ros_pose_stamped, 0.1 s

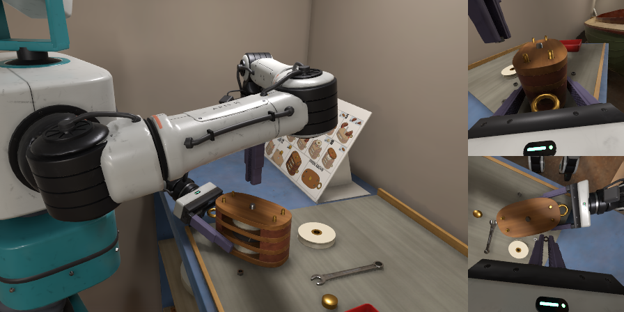R 492 -33 160, -1 0 -100, 10 100 -1, 12. L 438 -59 34, 25 -92 -31, -96 -26 0, 98. Base. Camera -59 -652 552, 58 72 -38, 79 -62 1
right_pose: {position: {x: 0.4919, y: -0.0333, z: 0.1597}, orientation: {x: -0.049, y: -0.999, z: 0.002, w: 0.004}}
right_gripper: {position: 0.0120}
left_pose: {position: {x: 0.4375, y: -0.0592, z: 0.0336}, orientation: {x: 0.642, y: -0.492, z: 0.468, w: 0.356}}
left_gripper: {position: 0.0979}
base: {forward: 0.0000, left: 0.0000, turn_left: 0.000}

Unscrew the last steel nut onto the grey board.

right_pose: {position: {x: 0.5329, y: -0.0377, z: 0.1567}, orientation: {x: -0.252, y: -0.968, z: 0.001, w: -0.001}}
right_gripper: {position: 0.0000}
left_pose: {position: {x: 0.4380, y: -0.0594, z: 0.0336}, orientation: {x: 0.643, y: -0.491, z: 0.467, w: 0.356}}
left_gripper: {position: 0.0882}
